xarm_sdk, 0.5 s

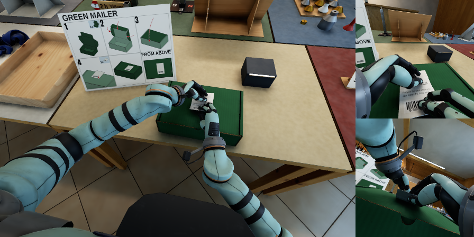R 458 7 111, 80 40 -45, 55 -17 82, 0, tips 13 33 104, 18 43 105, 4 45 105. L 524 3 100, 11 -76 -64, -99 -14 0, 4, tips 13 -30 104, 17 -49 106, 4 -43 103. Base. Head 11 50. Camera 138 15 558, 52 12 -85, 19 -98 -3
right.set_servo_cartesian([458.0, 7.2, 110.5, 119.1, -20.9, 105.4])
right.set_gripper_position(0)
right.move_thumb(13.0, 32.6, 103.9)
right.move_index(17.5, 43.0, 104.8)
right.move_middle(3.6, 44.9, 104.6)
left.set_servo_cartesian([523.8, 3.0, 100.1, -179.9, -49.9, -81.8])
left.set_gripper_position(39)
left.move_thumb(12.9, -29.8, 104.4)
left.move_index(17.2, -48.8, 105.7)
left.move_middle(3.7, -43.4, 102.6)
base.move(0.0, 0.0, 0.0)
head.move(10.9, 50.0)

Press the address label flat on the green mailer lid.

right.set_servo_cartesian([458.4, 7.4, 110.4, 119.1, -20.9, 105.4])
right.set_gripper_position(194)
right.move_thumb(12.6, 20.9, 104.8)
right.move_index(17.5, 51.6, 104.7)
right.move_middle(3.6, 52.7, 105.5)
left.set_servo_cartesian([538.7, 3.3, 99.3, -180.1, -50.0, -81.7])
left.set_gripper_position(96)
left.move_thumb(13.2, -29.7, 104.8)
left.move_index(17.2, -49.0, 105.8)
left.move_middle(2.5, -54.2, 107.8)
base.move(0.0, 0.2, 0.0)
